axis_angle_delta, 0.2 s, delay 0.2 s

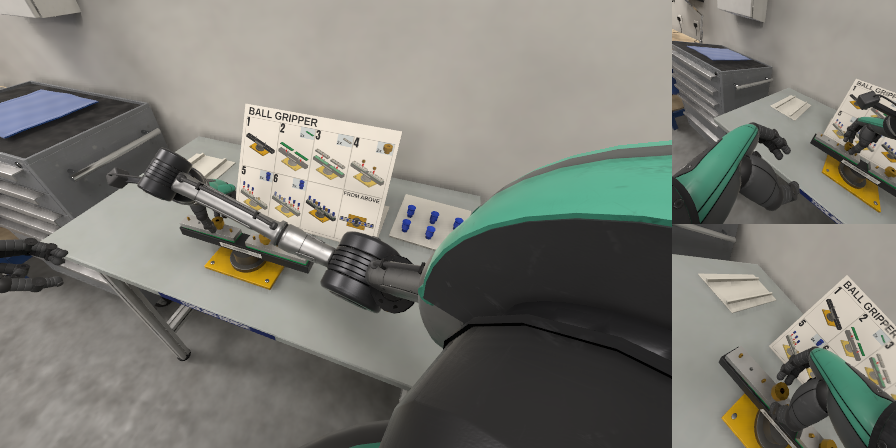R 597 -173 120, 0 0 -100, 69 -72 0, 33, tips 15 24 124, 23 71 126, 6 72 125, -10 42 57, -22 42 52. L 588 93 183, -15 -75 -64, -98 20 0, 40, tips 15 -19 124, 24 -75 125, 7 -74 125, -10 -40 66, -22 -39 59. Base. Head -42 43. Camera 73 -55 568, 53 -49 -70, -67 -74 2

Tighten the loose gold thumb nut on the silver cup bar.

right position: 0.4 -0.1 0.0; rotation: 0.00 0.03 1.00 17.1; gripper: 6.4; thumb: 0.0 -1.5 0.0; index: 0.0 1.4 0.0; middle: 0.0 1.5 0.0; ring: 0.0 -0.1 0.6; little: 0.1 -0.3 0.6
left position: 0.0 0.0 0.0; gripper: 4.0; thumb: 0.0 0.0 0.0; index: 0.0 0.0 0.0; middle: 0.0 0.0 0.0; ring: 0.0 0.0 0.0; little: 0.0 0.0 0.0
base: 0.0 0.0 0.0
head: 0.2 -0.1
